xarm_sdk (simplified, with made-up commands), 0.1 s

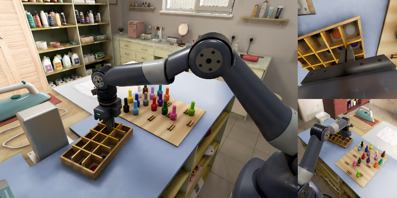R 643 190 46, 1 0 -100, 24 -97 0, 3. Base. Camera 205 499 492, 53 -68 -51, -78 -63 2
arm.set_servo_cartesian([643.3, 189.8, 45.8, -179.9, -0.5, 13.8])
arm.set_gripper_position(23)
base.move(0.0, 0.0, 0.0)

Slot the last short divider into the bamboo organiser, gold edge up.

arm.set_servo_cartesian([642.6, 190.0, 44.3, -180.0, 0.1, 13.8])
arm.set_gripper_position(232)
base.move(0.0, 0.2, 0.0)
